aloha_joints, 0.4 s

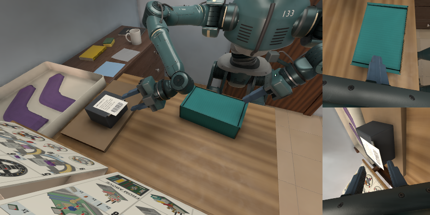R joints 106 36 -124 87 -129 102 44, 570 -402 124, 25 -86 -44, 6 46 -88, 47. L joints 94 36 -89 109 -79 55 149, 434 -13 134, 9 -61 -79, -97 14 -22, 0. Torso joints 360. Base. Camera 903 -121 526, -62 -29 -73, -37 93 -5
[1.642, 0.629, -1.546, 1.911, -1.385, 0.962, 2.603, 0.00, 1.856, 0.633, -2.171, 1.515, -2.256, 1.779, 0.766, 0.43, 0.360, 0.000, 0.000, 0.000]

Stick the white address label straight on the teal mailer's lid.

[1.641, 0.628, -1.546, 1.909, -1.385, 0.962, 2.603, 0.00, 1.841, 0.652, -2.187, 1.479, -2.282, 1.730, 0.742, 0.43, 0.360, 0.000, 0.000, 0.000]
